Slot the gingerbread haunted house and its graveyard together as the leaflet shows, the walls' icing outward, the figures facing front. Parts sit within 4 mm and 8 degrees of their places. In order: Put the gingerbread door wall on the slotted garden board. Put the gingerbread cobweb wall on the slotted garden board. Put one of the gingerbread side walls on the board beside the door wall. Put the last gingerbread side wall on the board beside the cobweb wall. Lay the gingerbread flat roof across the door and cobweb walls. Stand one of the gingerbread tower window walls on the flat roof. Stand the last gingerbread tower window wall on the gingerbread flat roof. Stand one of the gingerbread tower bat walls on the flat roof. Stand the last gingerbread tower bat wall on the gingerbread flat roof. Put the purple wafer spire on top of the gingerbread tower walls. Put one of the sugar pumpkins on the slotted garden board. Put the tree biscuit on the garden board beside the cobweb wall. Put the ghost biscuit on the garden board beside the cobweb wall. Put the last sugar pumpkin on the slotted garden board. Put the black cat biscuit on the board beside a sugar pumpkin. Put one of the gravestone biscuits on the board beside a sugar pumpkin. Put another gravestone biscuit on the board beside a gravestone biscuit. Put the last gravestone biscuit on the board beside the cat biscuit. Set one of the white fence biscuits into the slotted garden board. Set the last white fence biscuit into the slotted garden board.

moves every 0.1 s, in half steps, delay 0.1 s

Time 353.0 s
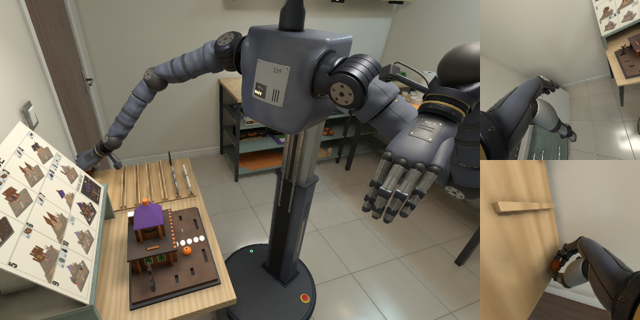C532 R336676489460581543426499432018t514530624i524565626m506560625r490540563l479539557e418577511 L567571339500600500572500569096t515512623i521394624m504394625r487393622l472396602e631585372

R500488500t503514496r500500497
R502470497r500500497l500500498
R519448489500496500500t502509498i498491498m501499500r500500497l500500498
R542436475500488500500l500500498
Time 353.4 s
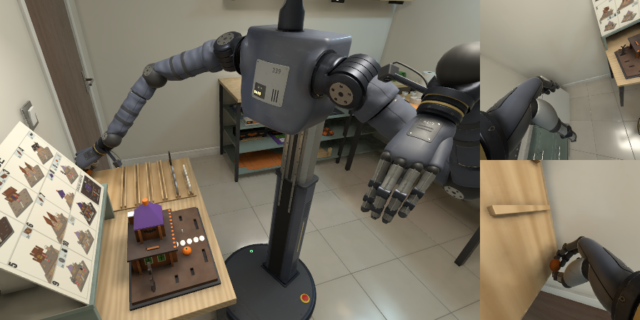C532 R336672488460581543427500432017t514531624i525566626m506560625r490540560l479540554e418574513 L566571339500600500572500569096t515512623i521394624m504394625r487393622l472396602e631585372

R571448457500480500500i498490497m500498499r500501498l500501498e502448552
R595468439500474500500t502512497e507464543
R605478432500470500500t503513497i498490497m500497499l500501499e507476533
R605482432501470498500t503514496i498490497r499501499l500501499
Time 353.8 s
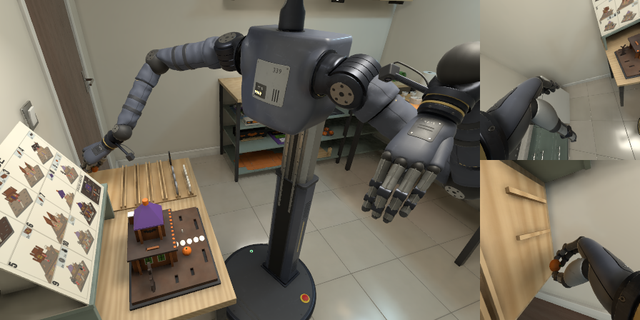C532 R353662478453581536439499421017t514530625i524566626m506560624r490541557l479541552e418563524 L567571339500600500572500569096t515512623i521394624m504394625r487393622l472396602e631585372

R605482432501470498500
R607482431500470500500r500501499
R605482432500470500500i498489497r500502499
R605482432498470499500e498500496
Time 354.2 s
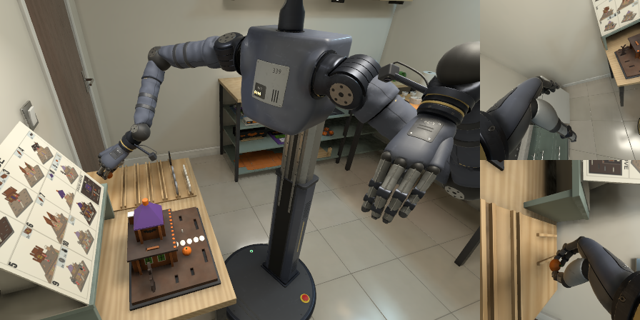C532 R379657460445580523460500408017t515531625i524566626m506560625r490542556l478542551e420561529 L567571339500600500572500569096t515512623i521394624m504394625r487393622l472396602e631585371

R605482432498470499500e494500485
R604482431500470500500
R603482433501472498500t502511497i498490497m500498499
R604482434501472498500t502510497m500499499
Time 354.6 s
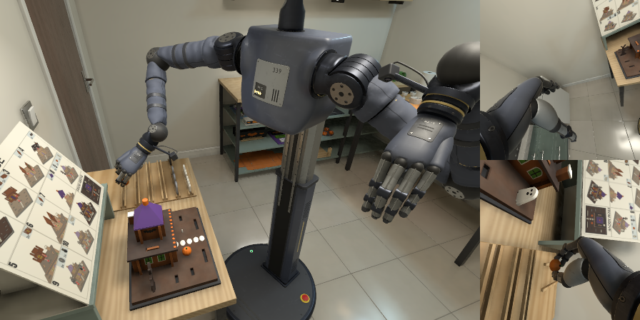C532 R399654447442580512479500402017t515531625i524566626m506560625r490543556l478542551e419562526 L567571339500600500572500569096t515512623i521394624m504394625r487393622l472396602e631585372

R604480434500470500500t502509497i498491497e487514457
R604480434500470500500e485514448
R603480433500470500500e487518442
R604482431500470500500e489522433
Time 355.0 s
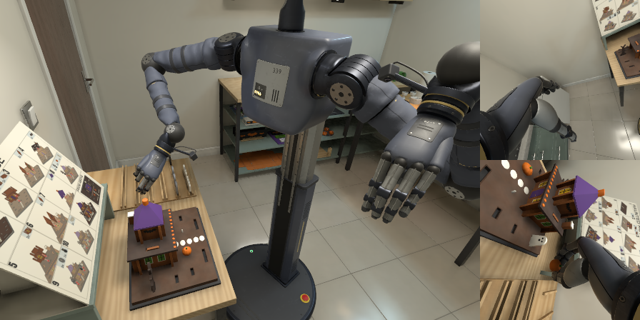C532 R424649430441580498504500400018t514530624i524566626m506559624r490543556l478542551e415566514 L567571339500600500572500569096t515512623i521394624m504394625r487393622l472396602e631585371

R604482431500470500500e492524425
R604482434501470498500e495522418
R604488434500470497500e500522412
R597502436498472499500e509530411
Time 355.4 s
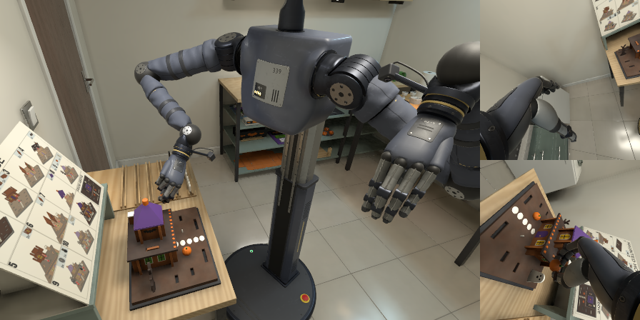C532 R444646417443581486524500403018t514530624i524566626m506559624r490543556l478542551e414570501 L567571339500600500572500569096t515512623i521394624m504394625r487393622l472396602e631585371

R567542456500482500500e517544435
R533582480500490500500e524554466
R511586496t502511497e523550487
R502568501t502513497i499490497e518538496
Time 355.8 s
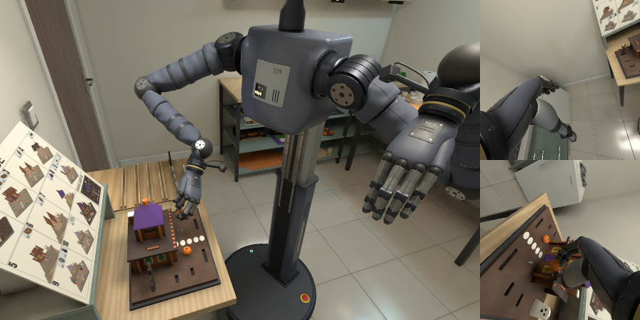C532 R457659408445581479535500406018t514530624i524566626m506560624r490543556l478542551e419582486 L567571339500600500572500569096t515512623i521394624m504394625r487393622l472396602e631585371

R499548502t502514497i499489497m500498500e514526498
R499534502t502510498i499491498m500500501e508516499
R500518500
Rm500499500
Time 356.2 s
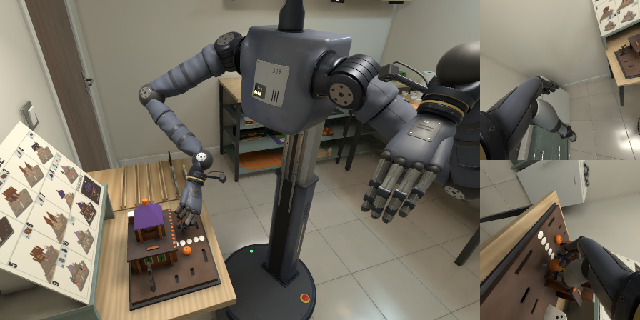C532 R457667409445581479535500407018t514531624i525566626m506560625r490543556l478542551e421585486 L567571339500600500572500569096t515512623i521394624m504394625r487393622l472396602e631585371

Rm500499499
hold
hold
hold
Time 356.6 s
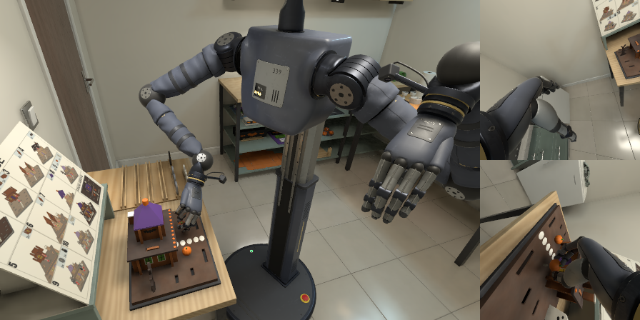C532 R457667409445581479536500407018t514530624i525566626m506560625r490543556l478542551e421586486 L567571339500600500572500569096t515512623i521394624m504394625r487393622l472396602e631585371

R499500502497498500500
R498504503489494501500
R496508505484490501500
R496508505484490501500
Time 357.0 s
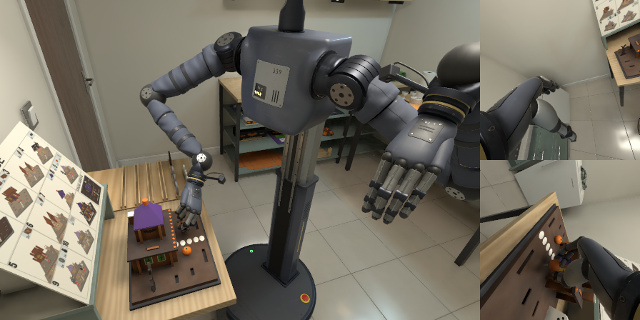C532 R457667409445579473538495408018t514530624i525566626m506560625r490543556l478542551e421586488 L567571339500600500572500569096t515512623i521394624m504394625r487393622l472396602e631585371

R498510506490494500500
R500510503
R500512500499498502500
R501512498
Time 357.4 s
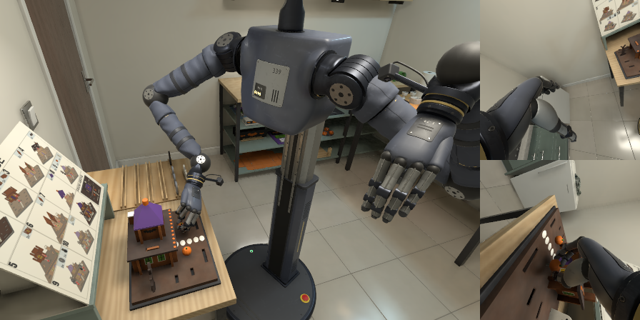C532 R456670409446577466542490410018t514530624i525566626m506560625r490543556l478542551e422588492 L567571339500600500572500569096t515512623i521394624m504394625r487393622l472396602e631585371

R500510500500500500500
R499510502
R500512500
R500510500
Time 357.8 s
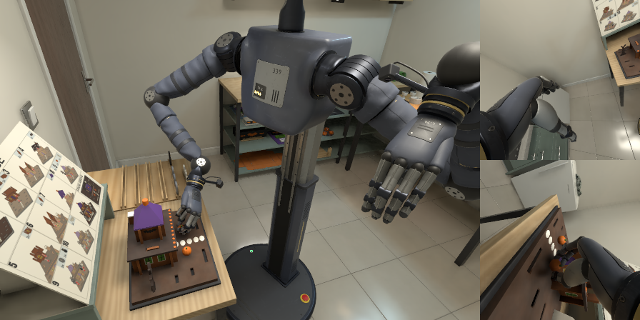C532 R456672409446577466542490410018t514531624i525566626m506560625r490543556l478542551e423589492 L567571339500600500572500569096t515512623i521394624m504394625r487393622l472396602e631585371

R500506500
hold
Rt504510497i497490497
Rt504512497i497489497m500498500
Rt502508498i499493498m500499500
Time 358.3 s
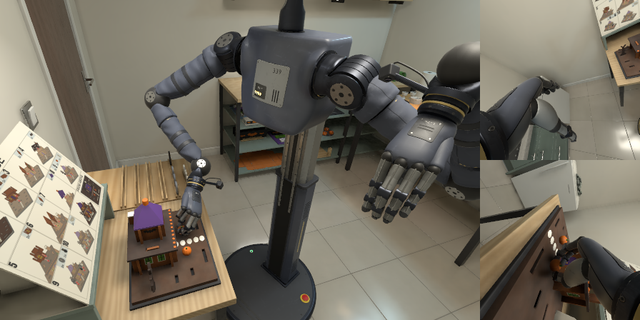C532 R456673409446577466542490410018t514531624i524566626m506560625r490543556l478542551e423590492 L567571339500600500572500569096t515512623i521394624m504394625r487393622l472396602e631585371

Rt500502500i501498500
R500502500t500499500i501501500m500501500
Rt500498500i500502500m500503500
R499500502t500497500i500504500m500504500
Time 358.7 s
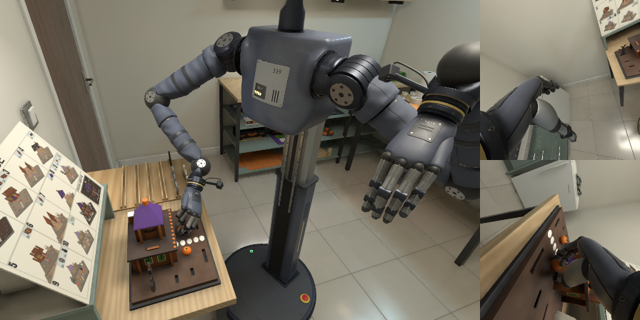C532 R456673409446577466542490410019t513529625i525567626m506560625r490543556l478542551e423590492 L567571339500600500572500569096t515512623i521394624m504394625r487393622l472396602e631585371

R500496500t501495500i500505500m500507500r500499501l500500501
R500488500t501489500i499509499m500514500r500498504l500500503
R500472500t501491500i499506499m500511500r500499503l500499503e491482498
R499452502r500499506l501498505e484472501
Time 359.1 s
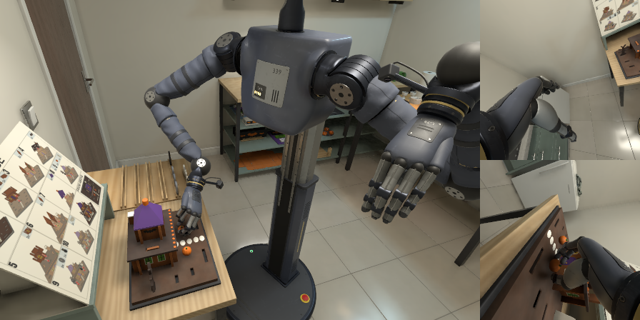C532 R456672409446577466542490410033t514523625i525573626m506569625r490542557l478541552e423590492 L567571339500600500572500569096t515512623i521394624m504394625r487393622l472396602e631585371

R499424502500502500500l500499503e477458507
R493408515502508497500l500500503e474450523
R482418549506524489500r500500502l500500502e478452551
R468446587507538481500i500499500r500500502e489460580
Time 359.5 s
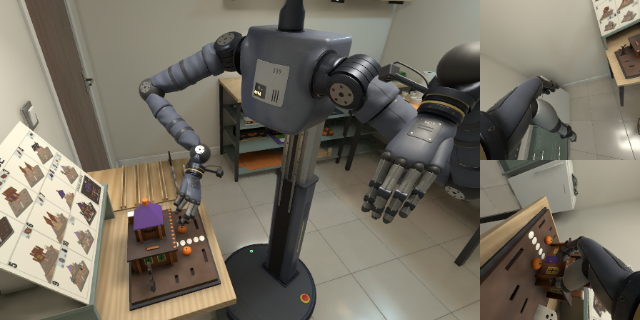C532 R456657411446578468540490409044t515517625i524576625m506576625r490541563l478540557e418581494 L567571339500600500572500569096t515512623i521394624m504394625r487393622l472396602e631585371

R460478611507548475500e501470600
R457500621505554474500r500499501l501500501e512474608
R456510623504554472500r500499501e521468610
R454512621501554473500e527458609
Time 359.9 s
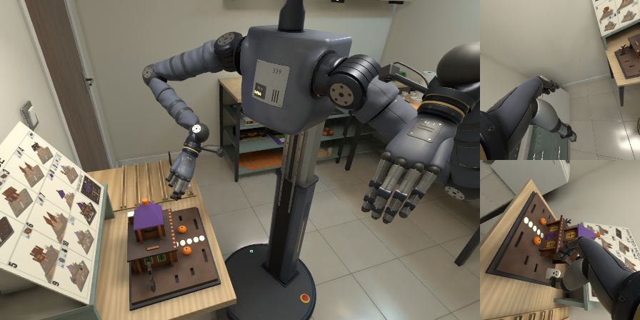C532 R448650433453588489506491401043t515517625i524576625m506576625r490541565l478540559e418574515 L567571339500600500572500569096t515512623i521394624m504394625r487393622l472396602e631585371

R456514623499554472500l500499501e534448607
R456514623496554472500e540440602
R455514624494552472500e548432595
R453514626492552474500
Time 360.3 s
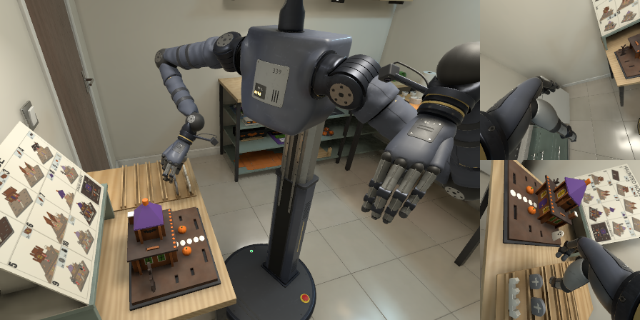C532 R439653460472596503464493407043t515517625i524576625m506576625r490540566l479539560e425563538 L567571339500600500572500569096t515512623i521394624m504394625r487393622l472396602e631585371

R454514629490552474500
R455514627486552476500
R455514627484552478500
R456514625483552479500e546456538
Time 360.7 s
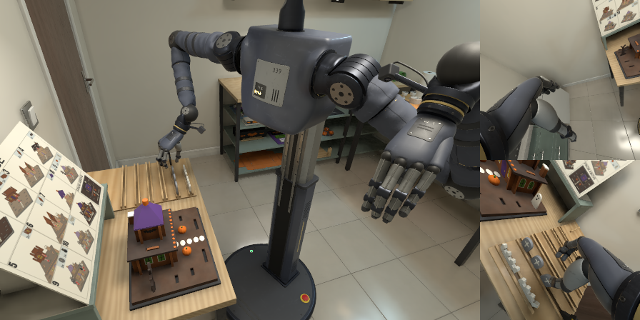C532 R428657491495600500427496432043t515517625i524575625m506576625r490540566l479539560e439544557 L567571339500600500572500569096t515512623i521394624m504394625r487393622l472396602e631585372

R461512619481548483500e546470533
R466510603481542485500
R475508574486530489500
R486506545491520495500
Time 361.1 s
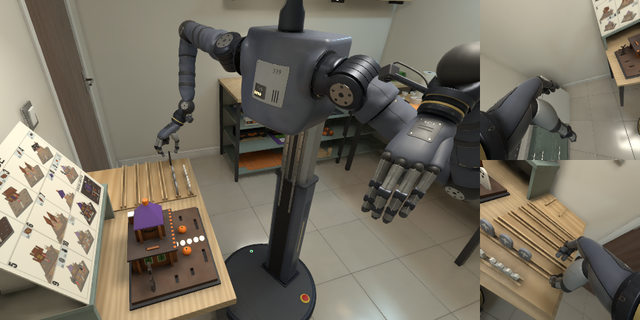C532 R421660515505599487409500460043t515517625i524575625m506576625r490540566l479539560e447539562 L567571339500600500572500569096t515512623i521394624m504394625r487393622l472396602e631585371

R493502519
hold
hold
hold
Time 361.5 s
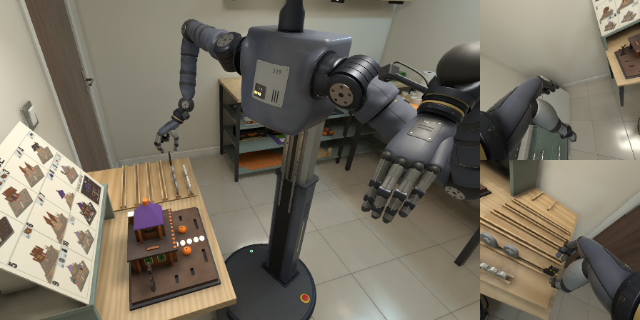C532 R419660519506599484406500465043t515517625i524575625m506576625r490540566l479539560e448539563 L567571339500600500572500569096t515512623i521394624m504394625r487393622l472396602e631585371

hold
R501508498t500502500i500499500m500499500
R501516498498498499500t500506500i500495500m500496500
R500520500m500496500
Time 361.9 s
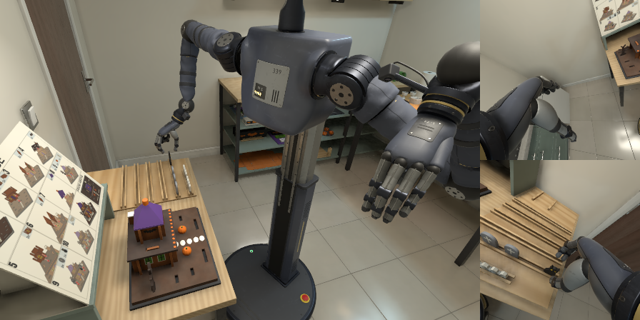C532 R420661518506599484406500465042t515518625i524575625m506575625r490540566l479539560e447540563 L567571339500600500572500569096t515512623i521394624m504394625r487393622l472396602e631585371

R500520500t500505500i500495500m500496500
R500520500t500505500i500496500m500496500e478512486
R500520500t500505500i500496500m500496500e476514482
R500516500t500505499i500495500m500496500e481510483
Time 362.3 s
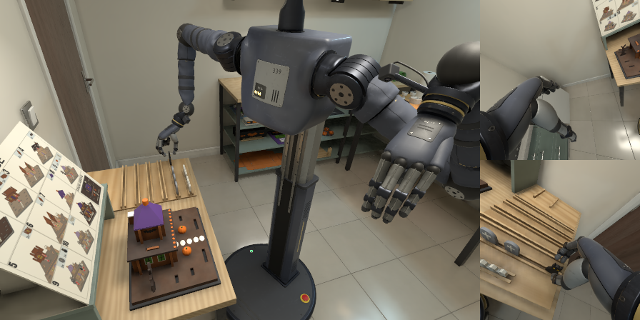C532 R420666518506598483407500464027t515526625i524568625m506569625r490540566l479539560e442544559 L567571339500600500572500569096t515512623i521394624m504394625r487393622l472396602e631585371

R500512500t500505499i500495500m500496500
Rt500504500i500495500m500496500
R500504500i500495500m500496500
Rt500503500i500495500m500496500
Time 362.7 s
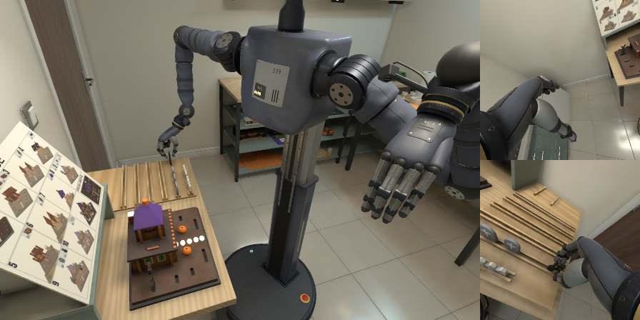C532 R420668518506598483407500464017t515531624i524561625m506564625r490540566l479539560e440545557 L567571339500600500572500569096t515512623i521394624m504394625r487393622l472396602e631585371

R500502500t500504500i500495500m500496500
Rt500504500i500495500m500496500
Rt500504500i500495500m500496500
Rt500504500i500495500m500495500
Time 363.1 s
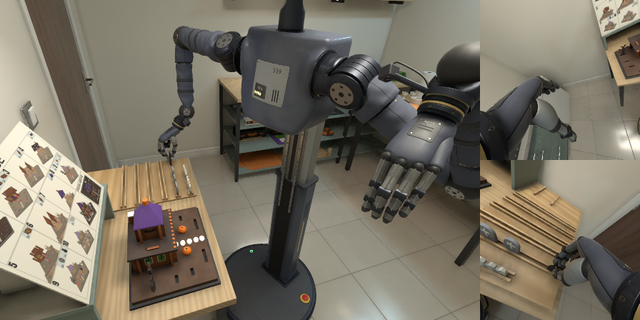C532 R420668518506598483407500464008t515535624i524556626m506559625r490540566l479539560e440545557 L567571339500600500572500569096t515512623i521394624m504394625r487393622l472396602e631585371

Rt500501500i500499500m500495500
Rt500499500m500495500
Rt500502499i499497499m501500500
Rt501508498i499495499m500499499l500500499
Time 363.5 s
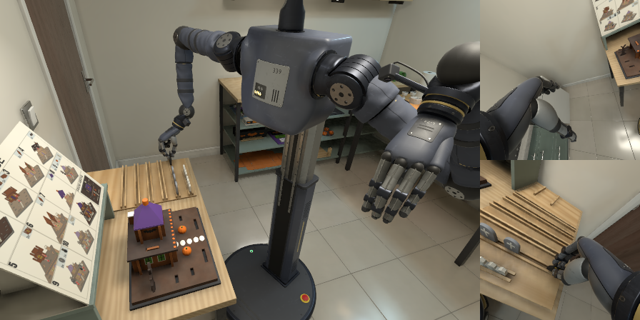C532 R420668518506598483407500464005t515534625i524555626m506554626r490540566l479539560e440545557 L567571339500600500572500569096t515512623i521394624m504394625r487393622l472396602e631585371

Rt501514496i498493498m500497498r500500497l501500497
Rt501515495i498492497m499495497
Rr500500497l501501497
Rr500500497l501500497
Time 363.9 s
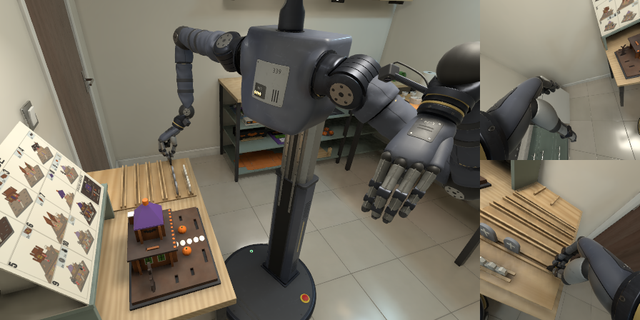C532 R420668518506598483407500464002t515537624i524554626m506555625r490540563l479539557e440545557 L567571339500600500572500569096t515512623i521394624m504394625r487393622l472396602e631585371

Rr500500497l500500498
Rr500500497l500500498
R500498500
R500486500r500501497l500501498
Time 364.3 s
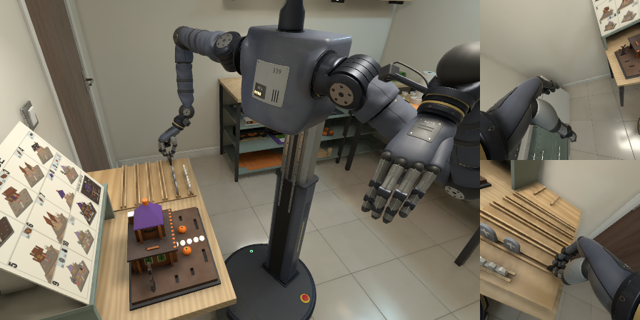C532 R420668518506598483407500464002t515537624i524554626m506555625r490540560l479539554e440545557 L567571339500600500572500569096t515512623i521394624m504394625r487393622l472396602e631585371

R501470498
R505448486
R512432469i498492497r499501499l500501499
R522434439500502500500
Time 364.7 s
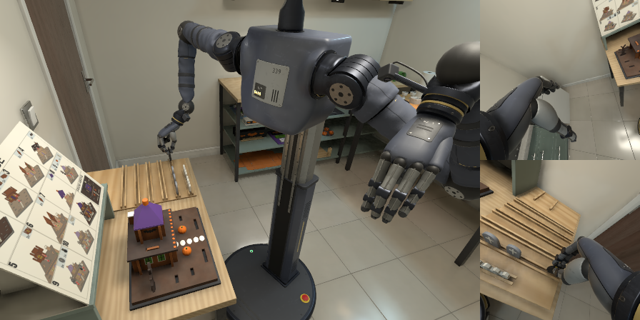C532 R421658515506598484407500465002t514537624i524554626m506556625r490541557l479541552e447538562 L567571339500600500572500569096t515512623i521394624m504394625r487393622l472396602e631585371

R530444409
R535456393t502512496r500501499l500501499
R536464389500502500500
R537478387
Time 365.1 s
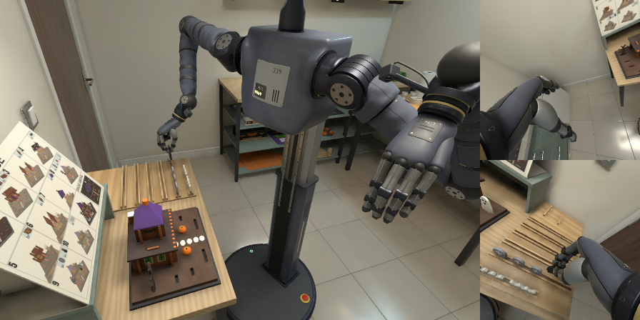C532 R427648497506598484406500466002t514537624i524554626m506556625r490542556l478542551e446536561 L567571339500600500572500569096t515512623i521394624m504394625r487393622l472396602e631585371

R540490387500502500500
R539498384
R538504383500502500500
R537512384
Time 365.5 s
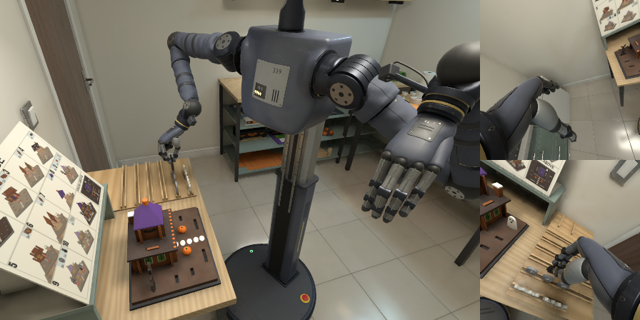C532 R436646472506598484406500467002t515537624i524554626m506556625r490542556l478542551e434550552 L567571339500600500572500569096t515512623i521394624m504394625r487393622l472396602e631585371

R538518385499502502500
R537526387499504502500
R537532390e475594375
R536532394e489580377
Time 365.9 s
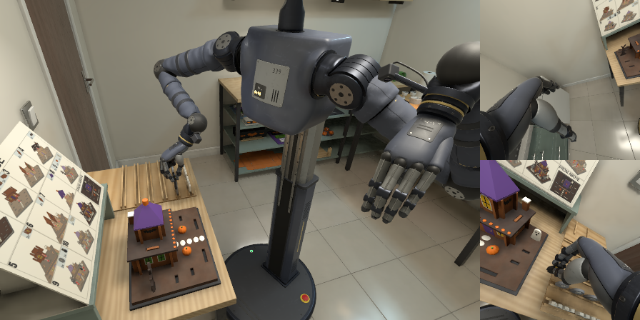C532 R444651447505598483405500469002t515537624i524554626m506556625r490542556l478542551e424573529 L567571339500600500572500569096t515512623i521394624m504394625r487393622l472396602e631585371

R533530402499502502500e502568390
R526528424e510552415
R520526448
R512526471
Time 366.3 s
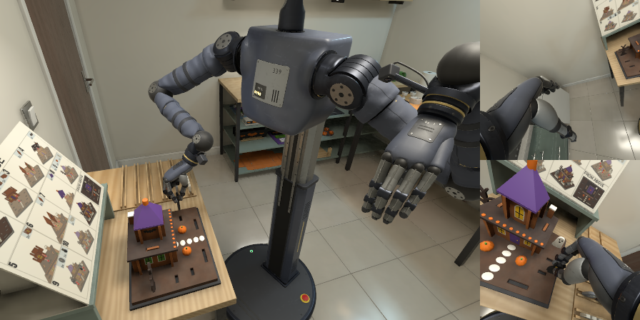C532 R451658427504598483405499470002t515537624i524554626m506556625r490542556l478542551e424590503 L567571339500600500572500569096t515512623i521394624m504394625r487393622l472396602e631585371

R504526488
R500516497
R500504500500500500500t503512496i497491496r500501500
hold
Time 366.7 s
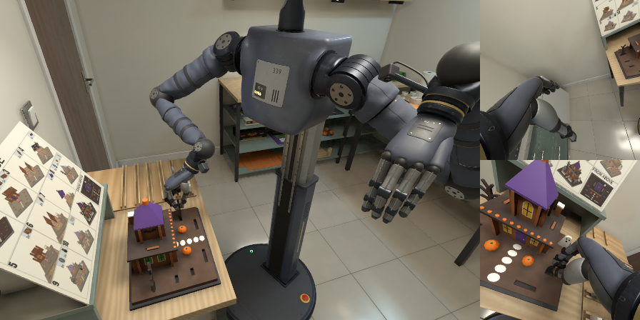C532 R451662425504598483405499470002t515537624i524553626m506555625r490542556l478542551e425592502 L567571339500600500572500569096t515512623i521394624m504394625r487393622l472396602e631585371

R500500500
hold
R500504500498504499500
R500508500497506498500
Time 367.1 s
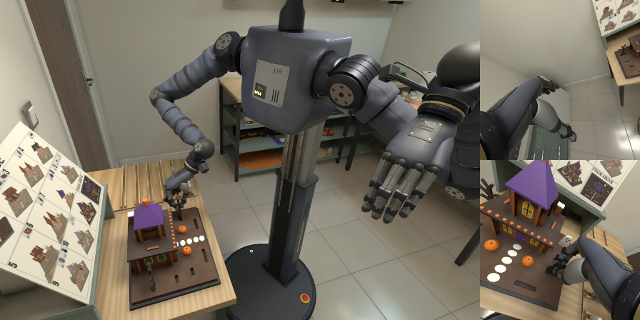C532 R451662425504598483404499471002t515537624i523553625m506555625r490543556l478542551e425593502 L567571339500600500572500569096t515512623i521394624m504394625r487393622l472396602e631585371

R500512500496508499500
R500512500
R500510500498502499500
R500510500
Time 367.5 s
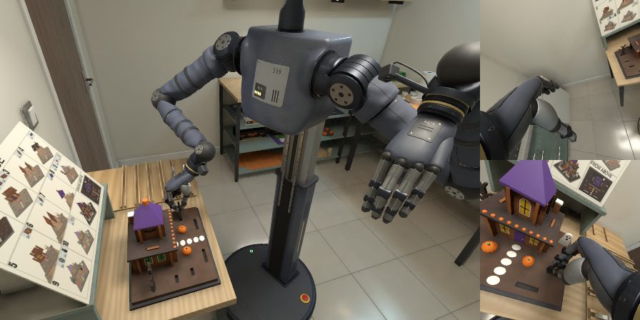C532 R451664425504598480403499475002t515537624i523553625m506555625r490543556l478542551e426594502 L567571339500600500572500569096t515512623i521394624m504394625r487393622l472396602e631585371

R499512502
R500512503
R502512501
R500512500
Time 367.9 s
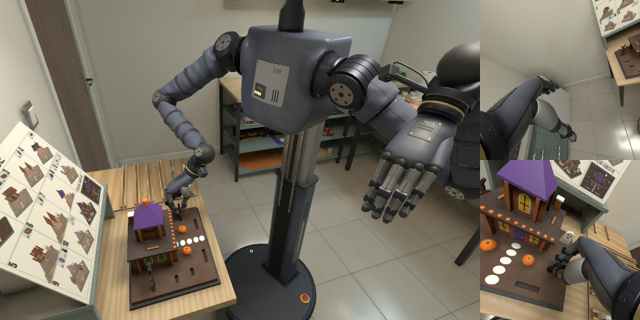C532 R451667425504598480403499475002t515537624i523553625m506555625r490543556l478542551e427595502 L567571339500600500572500569096t515512623i521394624m504394625r487393622l472396602e631585371

hold
R500502500
hold
hold
